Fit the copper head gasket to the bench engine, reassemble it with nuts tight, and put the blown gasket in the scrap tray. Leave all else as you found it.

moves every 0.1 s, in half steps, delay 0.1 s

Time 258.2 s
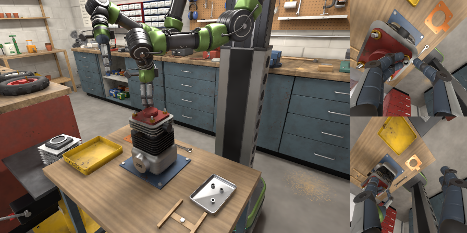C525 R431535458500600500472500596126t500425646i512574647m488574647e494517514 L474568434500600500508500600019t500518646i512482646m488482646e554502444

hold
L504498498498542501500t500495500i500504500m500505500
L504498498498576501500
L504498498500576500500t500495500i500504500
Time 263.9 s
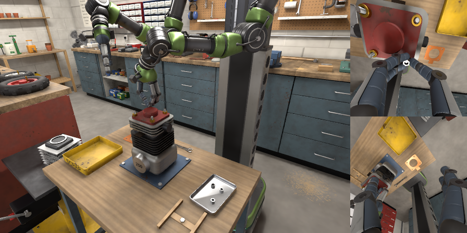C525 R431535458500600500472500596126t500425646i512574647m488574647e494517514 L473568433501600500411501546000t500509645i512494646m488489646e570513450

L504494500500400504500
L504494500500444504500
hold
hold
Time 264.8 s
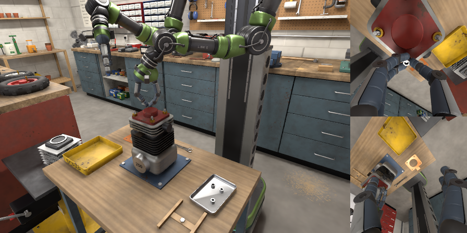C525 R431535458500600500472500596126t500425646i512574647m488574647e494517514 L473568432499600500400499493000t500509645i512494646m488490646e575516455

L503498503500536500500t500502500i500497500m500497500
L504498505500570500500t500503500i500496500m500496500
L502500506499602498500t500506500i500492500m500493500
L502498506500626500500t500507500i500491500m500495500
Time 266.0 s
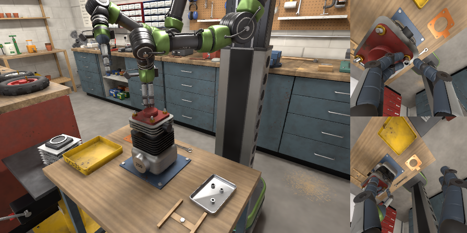C525 R431535458500600500472500596126t500425646i512574647m488574647e494517514 L474568434500600499499501600019t500519645i512482646m488483646e556503445

hold
hold
hold
L504500498500542500500t500496500i500504500m500504500
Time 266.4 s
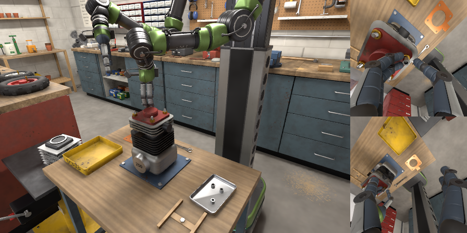C525 R431535458500600500472500596126t500425646i512574647m488574647e494517514 L474567434500600500508500600019t500519645i512482646m488482646e554502444

L504498498500576500500
L504496498500578500500t500496500i500504500m500504500
Lt500496500i500504500m500504500
L504498500500516500500t500496500i500504500m500504500
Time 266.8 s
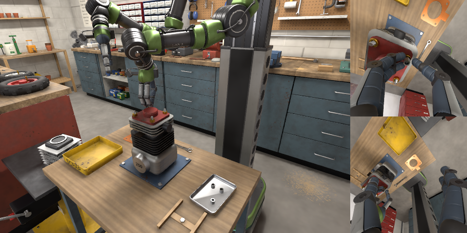C525 R431535458500600500472500596126t500425646i512574647m488574647e494517514 L474568433500600500537500593012t500515645i512485646m488486646e549498444

L504498500500492500500t500496500i500504500m500504500
L503498501500450500500t500495500i500504500m500499500
L501498502500406500500t500501500i500504500
L501498502501372502500t500501500i500504500
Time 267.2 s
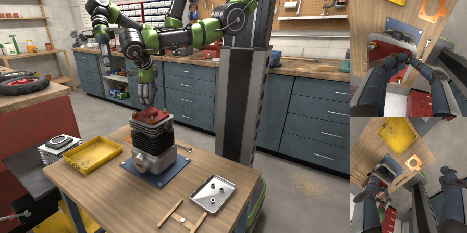C525 R431535458500600500472500596126t500425646i512574647m488574647e494517514 L474567433500600500537500593005t500511646i512490646m488488647e549497444

L501498502501358502500i500505500
L501498502501352502500t500496498i500501499m500503499
L501498502501352502500t500491497i500504498m500507498
L503498501501352502500t500487494i500507496m500511496
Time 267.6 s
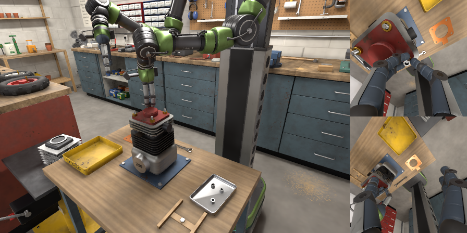C525 R431535458500600500472500596126t500425646i512574647m488574647e494517514 L473567433501600499465501594004t500511645i512494646m488486647e561507446

L502496499502352504500t500487494i500508496m500510496
L504496498502352504500
L504496498500360504500
L504496500500398504500
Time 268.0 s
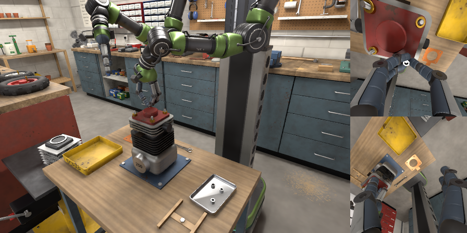C525 R431535458500600500472500596126t500425646i512574647m488574647e494517514 L473568433501600500407501537000t500509644i512495645m488489646e572514452

hold
L503496503499478503500
hold
hold
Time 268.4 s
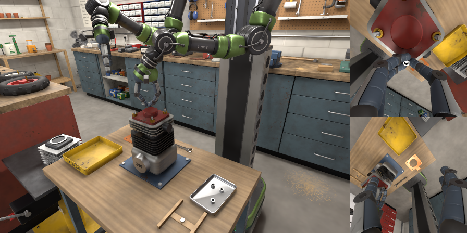C525 R431535458500600500472500596126t500425646i512574647m488574647e494517514 L473568432499600500400499494000t500509644i512496645m488489646e575516455

hold
L504496505500504500500t500494498i500503499m500504499
L504498505500508500500t500501500i500501500m500501500
L504498505500520500500t500502500i500499500m500499500
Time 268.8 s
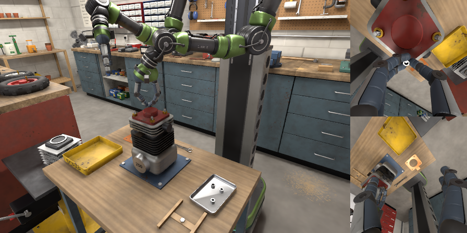C525 R431535458500600500472500596126t500425646i512574647m488574647e494517514 L473568432499600500400499494000t500509645i512495645m488489646e575516455

L504498505499536498500t500502500i500498500m500497500
L502498506499568498500t500503500i500496500m500496500
L503498507499602498500t500506500i500491500m500493500
L503498507500626500500t500507500i500489500m500495500
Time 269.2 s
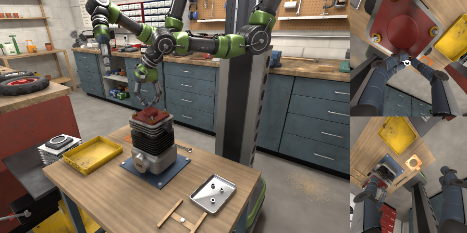C525 R431535458500600500472500596126t500425646i512574647m488574647e494517514 L473568433500600500401500517007t500513645i512491646m488485646e574515454

L502498506500638500500t500505500i500490500m500498500
L502498504501640502500
L503498503501640502500i500499501
L505498502503640501500
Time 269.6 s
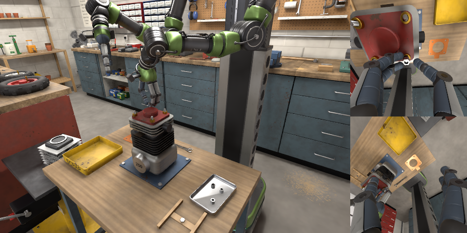C525 R431535458500600500472500596126t500425646i512574647m488574647e494517514 L474568434500600499440501580020t500519645i512481646m488482646e567511449

L507496501502632499500
L505494502502596499500i500501500
L505496502502554499500
hold
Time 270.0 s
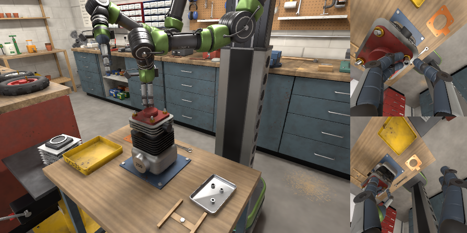C525 R431535458500600500472500596126t500425646i512574647m488574647e494517514 L474568434500600499503501600020t500519645i512482647m488482646e556503445

hold
hold
hold
L504498498500542500500t500496500i500505500m500504500
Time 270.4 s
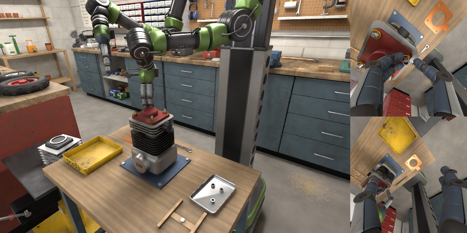C525 R431535458500600500472500596126t500425646i512574647m488574647e494517514 L474568434500600500508500600020t500519645i512482647m488482646e554502444

L504498498500576500500
L504496500500576500500i500505500m500504500
Lt500496501i500505500m500504501
Li500505500m500504501
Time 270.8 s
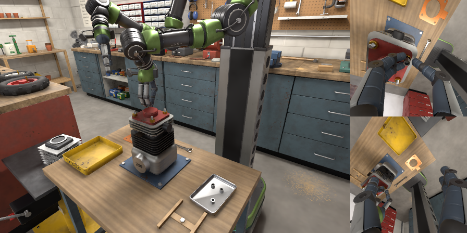C525 R431535458500600500472500596126t500425646i512574647m488574647e494517514 L474568434500600500540500592011t500515645i512487647m488486646e549498444

L504498500500492500500t500496500i500505500m500499500
L503498501500450500500t500494500i500505500
L501498502498406501500t500494500i500506500
L501498502500372500500t500498499i500502499m500503499
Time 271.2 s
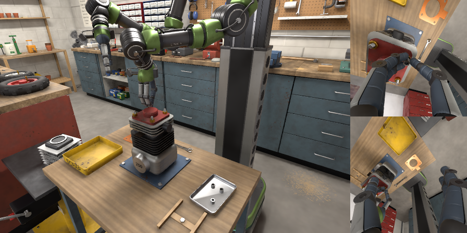C525 R431535458500600500472500596126t500425646i512574647m488574647e494517514 L474568434500600500531500595004t500510646i512492647m488486647e549498444

L500498500501358502500t500493496i500505497m500508498
L500498500501352502500t500488493i500507496m500512496
L502496499501352502500t500487493i500507496m500513495
L502496499501352502500i500506497m500513495
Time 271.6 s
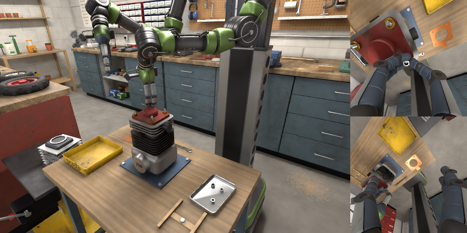C525 R431535458500600500472500596126t500425646i512574647m488574647e494517514 L473568433501600499455501590000t500508645i512496645m488487647e561507446

L503494497502352504500i500506497m500511496
L504494498500352504500
L506494498500360504500
L504494500500398504500
